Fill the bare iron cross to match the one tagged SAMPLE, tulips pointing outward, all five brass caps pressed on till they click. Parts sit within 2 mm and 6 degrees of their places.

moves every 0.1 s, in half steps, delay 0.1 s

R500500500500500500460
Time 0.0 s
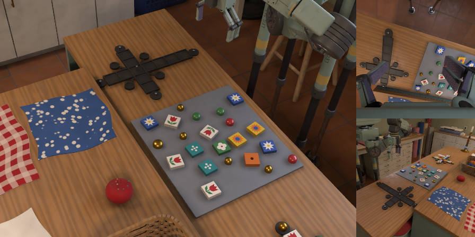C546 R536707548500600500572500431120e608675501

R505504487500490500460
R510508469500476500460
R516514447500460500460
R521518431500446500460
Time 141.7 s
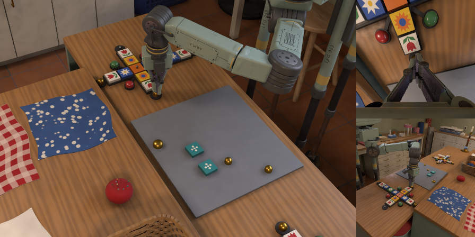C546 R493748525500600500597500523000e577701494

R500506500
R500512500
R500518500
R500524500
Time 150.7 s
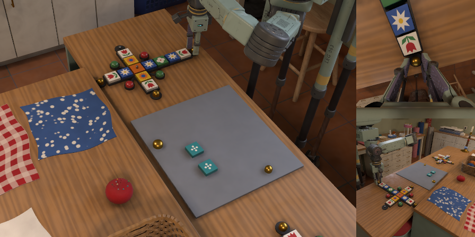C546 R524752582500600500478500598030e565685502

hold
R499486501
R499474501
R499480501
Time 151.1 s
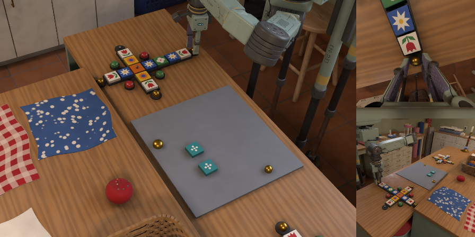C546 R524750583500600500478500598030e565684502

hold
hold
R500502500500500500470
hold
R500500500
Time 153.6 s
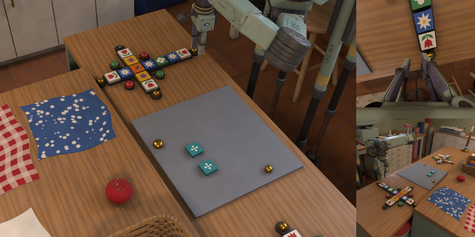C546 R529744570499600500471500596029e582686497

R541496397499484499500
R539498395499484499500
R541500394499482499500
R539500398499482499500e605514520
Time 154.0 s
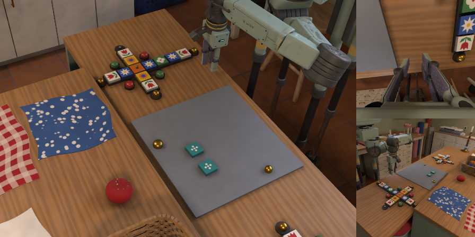C546 R538743548499600501459499591030e610694493

R539500398499484499500e602496531
R541500394499484499500
R541500394499484499500e581496534
R539500395499482499500e571480538
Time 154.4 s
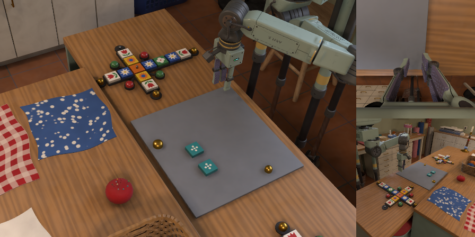C546 R547742526500600501448499585030e632697499

R539500395497482500500
R539500395497484500500
R539500395499484499500
R539500395499482499500e526490519
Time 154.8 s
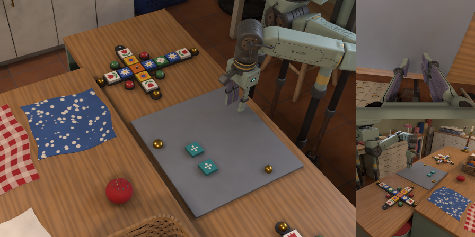C546 R556742500500600501436499577030e646697506

R539500398497482500500e519474521
R539502398497484500500e512482513
R539502395497484500500
R536504398500484500500
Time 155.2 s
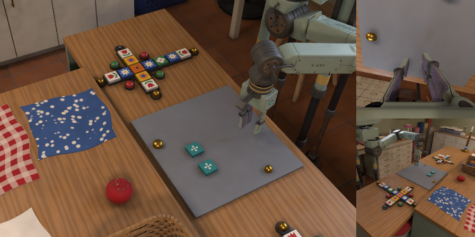C546 R564742481500600501428500569030e649694509

R535504402500484500500
R529508416497486500500
R522510433497490500500
R514514454497492500500
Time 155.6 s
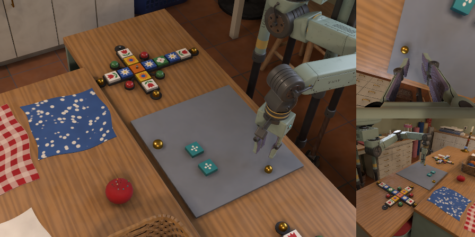C546 R572744460500600501420499560030e648695508

R507516475
R502512490
hold
hold
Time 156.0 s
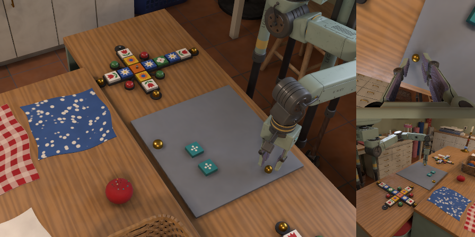C546 R575746454500600500418500558030e647697507

hold
R499512501
R497522500
R499524499
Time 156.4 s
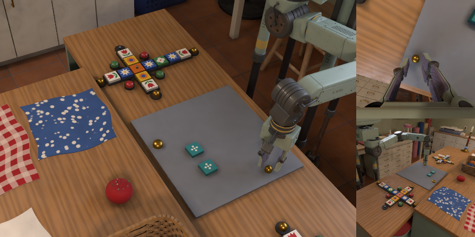C546 R574748454500600500418500558030e647697507

R500516500
R501508501
R500504500
hold
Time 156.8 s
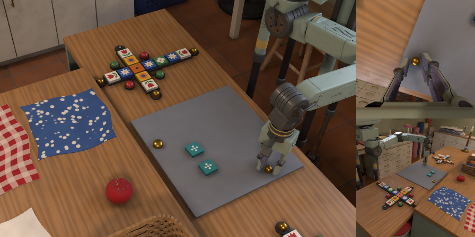C546 R574751454500600500418500558030e647699507

hold
R500500500500500500470
hold
hold
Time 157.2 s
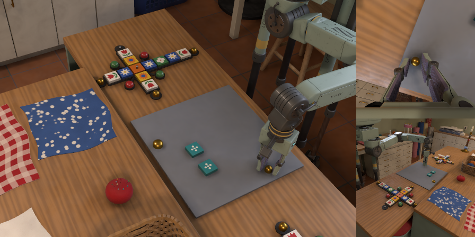C546 R574751454500600500418500558026e647699506

hold
hold
hold
hold
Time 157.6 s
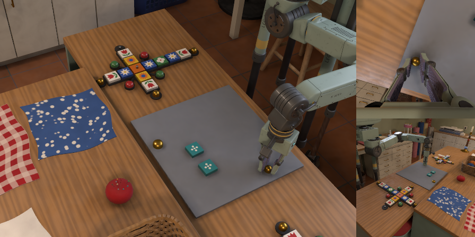C546 R574751454500600500418500558020e647699506

hold
R497480506500498500500
R488462514
R467460538500494500500
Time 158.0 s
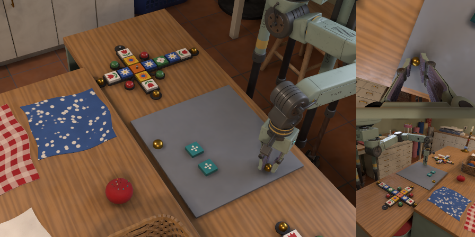C546 R574748454500600500418500557019e647699507

R445468562501490499500
R432476577501488499500
R428484581500486500500
R428492581501486501500
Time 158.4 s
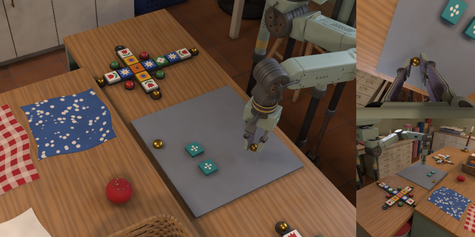C546 R562742468501600500414501551019e644693506

R428496581501488501500
R429498579501488501500
R428498581501486501500e451486483
R426498582501486501500
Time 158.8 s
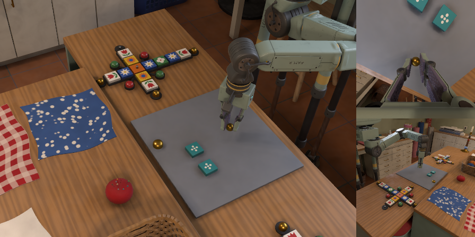C546 R546741485500600500409500542019e636688503

R429500579500488500500
R429500579501488501500
R429500582501486501500e426500479
R428500581501486501500e420516476
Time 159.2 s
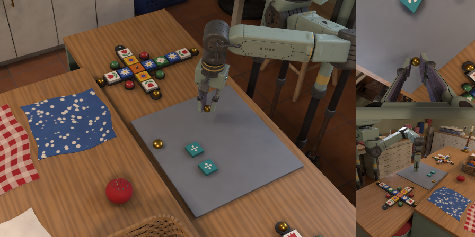C546 R530741503500600500405500533019e622684500

R428500581500488500500e416504483
R428500581500486500500e410494491
R429500579501486501500e407510491
R428500584501486501500e401512496
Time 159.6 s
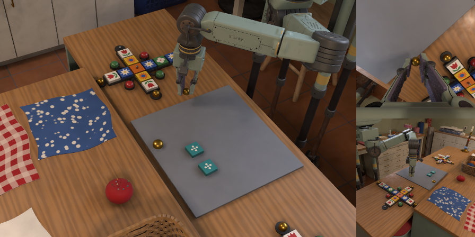C546 R515741520501600499403501523019e604684496

R428500584500488500500
R428500581500488500500
R428500581501486501500e402504518
R429500579501486501500e400522519
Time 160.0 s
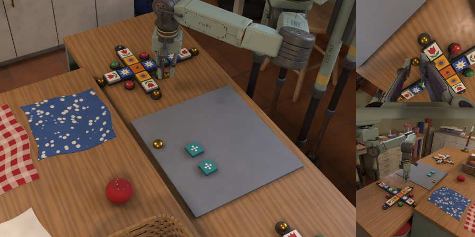C546 R499741538501600500401501513019e582684498

R429500579500488503500e404512529
R428500581500488503500e406500540
R428500581501486501500
R429502579500486500500
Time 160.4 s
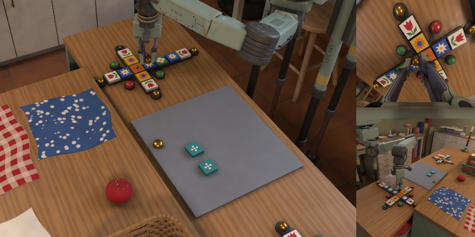C546 R483741556501600500400501503019e560686504

R428504581499486501500
R431506578500488503500
R433510575501488501500
R445514562501490501500
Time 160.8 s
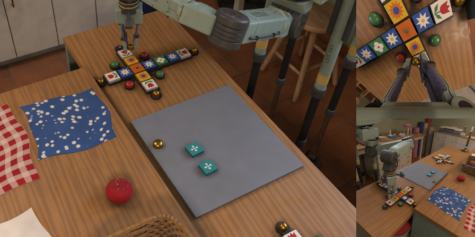C546 R468743573501600500400501493019e541685517

R456518549500492503500
R471522530
R485522514501498501500
R497514503
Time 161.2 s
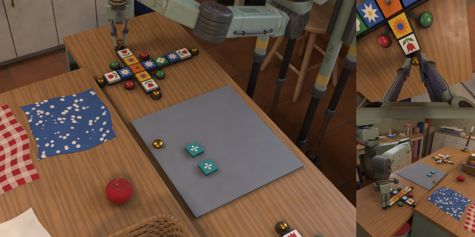C546 R459747582500600500401500488019e531687527

R500504500
hold
hold
R500504500
R500510500
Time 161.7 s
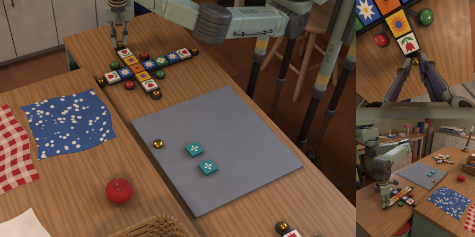C546 R459748582500600500401500488019e531688527

R500512500
R500512500
R500512500
R500512500
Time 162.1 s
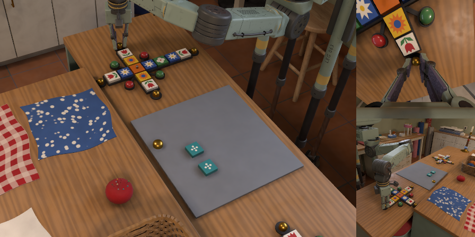C546 R459750582500600500401500488019e531689527

hold
R500502500500500500511
hold
hold
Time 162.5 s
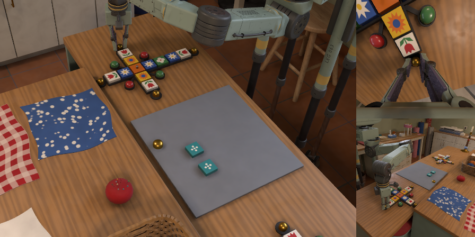C546 R459752583500600500401500488022e530689526

hold
hold
hold
R500488500
R497476500
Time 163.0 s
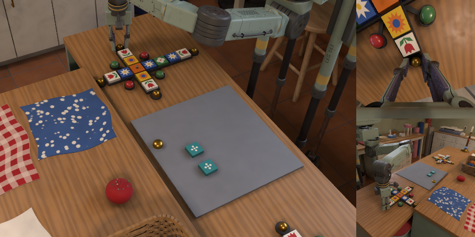C546 R459752583500600500401500488030e530689526

R497480500
R500494500
hold
R500500500500500500470
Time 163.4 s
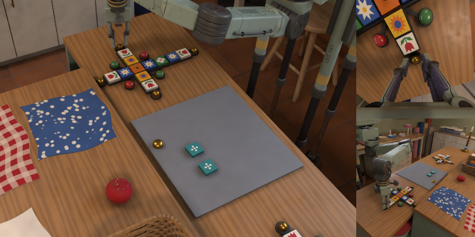C546 R459748582500600500401500488030e531688527

hold
hold
hold
hold
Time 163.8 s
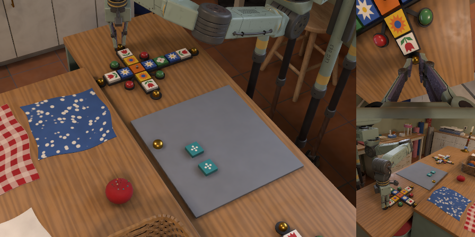C546 R459748582500600500401500488011e531688527

hold
R500502500
R500506500
R500512500
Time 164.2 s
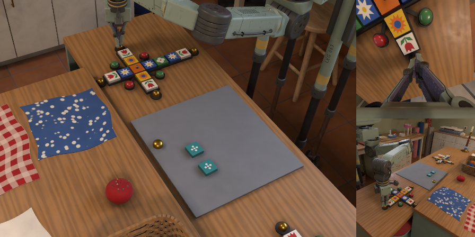C546 R459749582500600500401500488000e531688527

R500516500
R500522500
R500530500
R500534500
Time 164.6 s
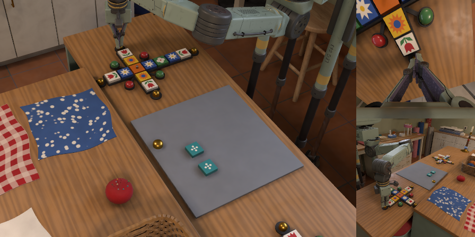C546 R459750582499600500401500488000e530689527

R500536500
hold
hold
R500514500
R502492493499498499532e503500497
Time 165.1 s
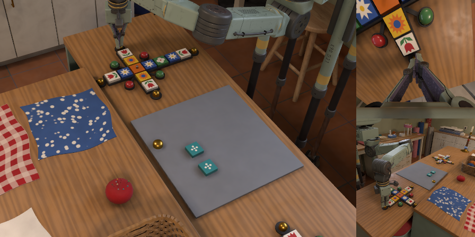C546 R459750582499600500401499488000e530689527

R513474464499496499500
R524462429500492500500
R532468405501490501500
R535484399500490500500
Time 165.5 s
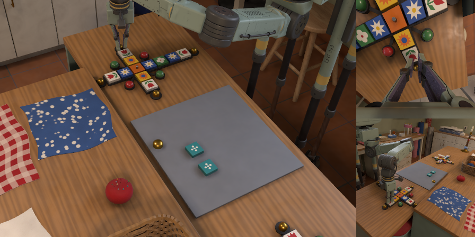C546 R463744572500600500401500484014e535687522

R537492392500488500500
R536496395500488500500
R536498395500488497500
R537500392500488497500
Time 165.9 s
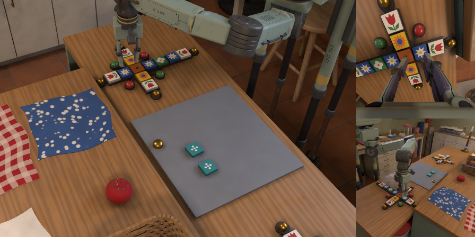C546 R471743550499600500403499476038e550685510

R537500392500488500500
R537500392500488500500e561510465
R535500397499490499500
R534502395499490499500
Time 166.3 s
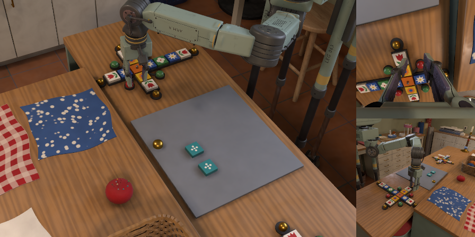C546 R479742526500600501406500467038e564686502

R537502392499488499500
R537502392500488500500
R536502395500488500500
R536502395497488500500
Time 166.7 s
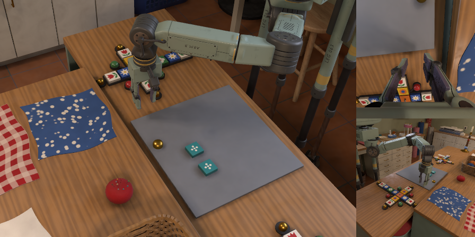C546 R486743503500600501409500459038e575688498

R533502401497488500500
R532504402500490500500
R529508416500492500500
R524510432499492499500
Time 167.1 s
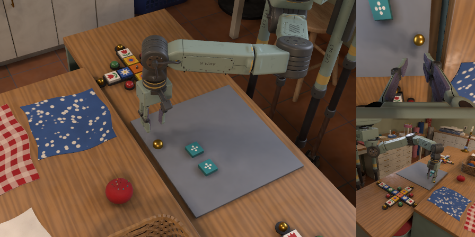C546 R494743482500600501412500452038e582689495

R514512457497494500500
R508516476
R503512489
R502506496500500500500
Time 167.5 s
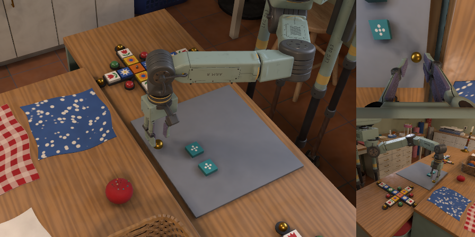C546 R497746473500600500414500449038e584691495

hold
R500500500
hold
R497512500
R497522500
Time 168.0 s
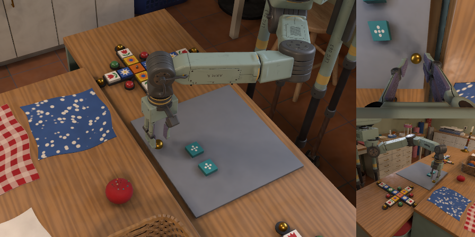C546 R497747473500600500414500449038e585691494

R499524501
R500516500
hold
R500504500
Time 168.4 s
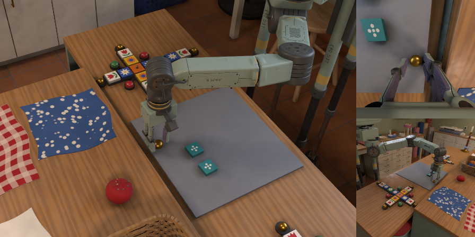C546 R497751473500600500414500449038e584693494

R500502500500500500462
hold
hold
hold
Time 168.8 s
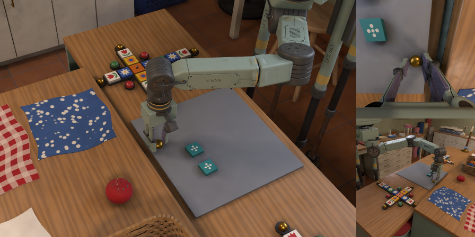C546 R497751473500600500414500449029e584694494

hold
hold
hold
hold
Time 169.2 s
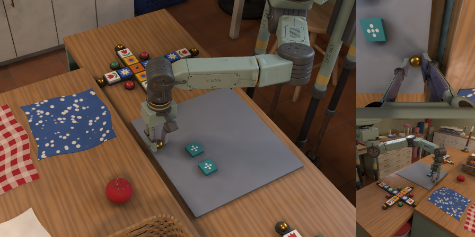C546 R497751473500600500414500449028e584694494

hold
hold
R498480507
R495460521500502500500
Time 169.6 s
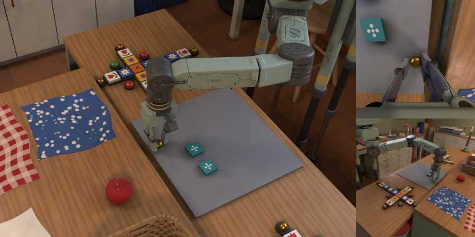C546 R497751473500600500414500449027e584694494

R487456553500508500500
R478464586500514500500e490484507
R473478604500516500500
R473486609501516499500
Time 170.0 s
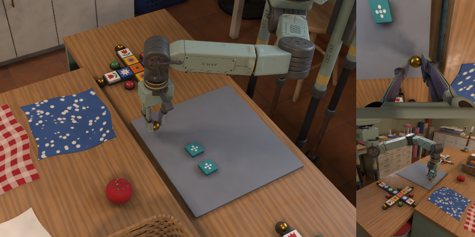C546 R493743486500600499411499455027e583689495

R475492611501516499500
R475496611501516499500
R472498611500516500500
R472498611501516501500
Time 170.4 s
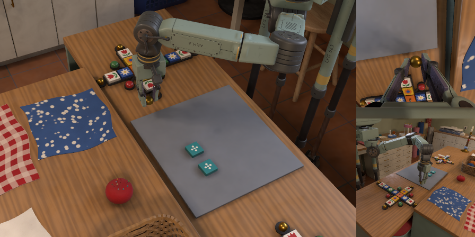C546 R487741513500600499405500467027e575686498

R472500611501516501500
R473502609503516500500
R473502607501516499500
R475504602500516500500
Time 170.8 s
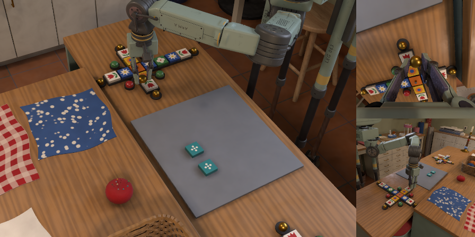C546 R481742537500600500402500479027e564684503

R480506590500514500500e450504522
R483508573501510501500
R487512548501506501500
R492514527501504501500
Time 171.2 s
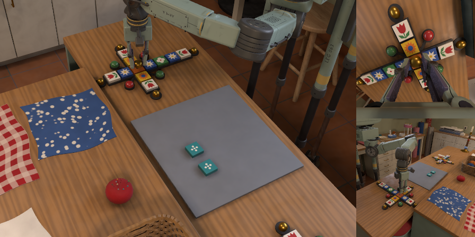C546 R477744553500600499401500487027e555685507

R498510510
R500504503
hold
hold
R500504500
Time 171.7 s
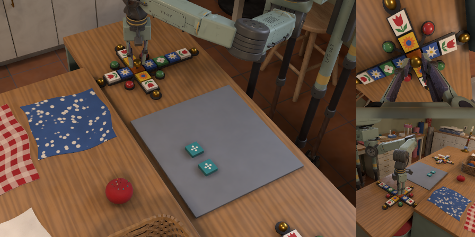C546 R476745554500600500401500488027e554686507

R499508499501500499500
R499512499
R501512499
R500510500
